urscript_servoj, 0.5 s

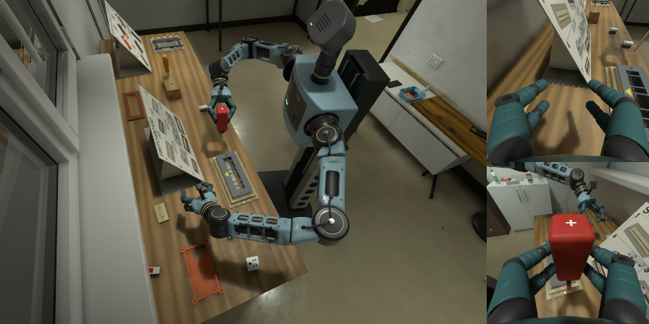R joints 62 58 -64 123 117 -45 46, 398 -7 255, 0 90 -43, 100 0 2, 35, tips 19 -23 129, 19 27 131, -19 27 131, -19 -24 129. L joints 60 77 -74 96 140 -47 13, 520 264 149, 36 -77 -53, -91 -42 0, 57, tips 19 37 131, 19 -37 131, -19 -38 131, -19 37 131. Torso joints 637. Base. Camera 462 680 933, -15 -56 -81, -99 13 9
servoj([1.0748, 1.0165, -1.1090, 2.1487, 2.0457, -0.7819, 0.7953]) # right
rq_move(176) # right
set_thumb([0.019, -0.023, 0.129]) # right
set_index([0.019, 0.027, 0.131]) # right
set_middle([-0.019, 0.027, 0.131]) # right
set_ring([-0.019, -0.024, 0.129]) # right
servoj([1.0417, 1.3502, -1.2868, 1.6692, 2.4383, -0.8192, 0.2307]) # left
rq_move(124) # left
set_thumb([0.019, 0.037, 0.131]) # left
set_index([0.019, -0.037, 0.131]) # left
set_middle([-0.019, -0.038, 0.131]) # left
set_ring([-0.019, 0.037, 0.131]) # left
set_torso([0.637])
set_base([0.000, 0.000, 0.0000])

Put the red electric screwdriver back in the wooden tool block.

servoj([1.0096, 1.3630, -0.9816, 2.1248, 2.2249, -0.7217, 0.7271]) # right
rq_move(209) # right
set_thumb([0.019, 0.007, 0.115]) # right
set_index([0.019, -0.023, 0.100]) # right
set_middle([-0.019, -0.023, 0.099]) # right
set_ring([-0.019, 0.021, 0.102]) # right
servoj([1.1059, 1.3529, -1.3626, 1.6687, 2.4606, -0.8096, 0.2162]) # left
set_base([0.000, 0.000, -0.0001])
